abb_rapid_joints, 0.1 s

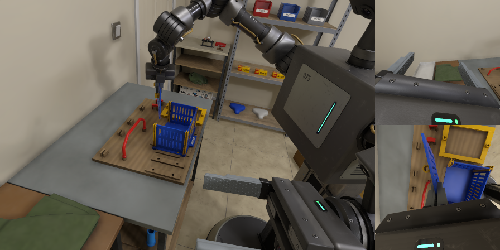R joints 121 21 -132 91 -77 19 55, 574 -321 237, 2 -31 -95, -100 -8 0, 3. L joints 16 82 12 142 -40 -31 -89, 509 377 448, 97 -24 -7, -25 -90 -36, 110. Torso joints 782. Base. Camera 569 507 653, -13 -80 -58, -99 9 11
T_ROB_R: MoveAbsJ [121.4,20.7,-132.2,90.6,-76.6,19.5,55.4], vmax, fine, tool0;
T_ROB_R: g_MoveTo 3.2;
T_ROB_L: MoveAbsJ [16.3,82.2,11.9,141.7,-39.8,-31.1,-88.5], vmax, fine, tool0;
T_ROB_L: g_MoveTo 110.0;
Set_torso [781.6];
Set_base [0.0,0.0,0.0];

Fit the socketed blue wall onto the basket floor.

T_ROB_R: MoveAbsJ [121.8,18.6,-133.3,90.3,-76.9,23.8,66.1], vmax, fine, tool0;
T_ROB_R: g_MoveTo 0.0;
T_ROB_L: MoveAbsJ [16.1,82.1,12.3,141.7,-40.0,-31.1,-88.5], vmax, fine, tool0;
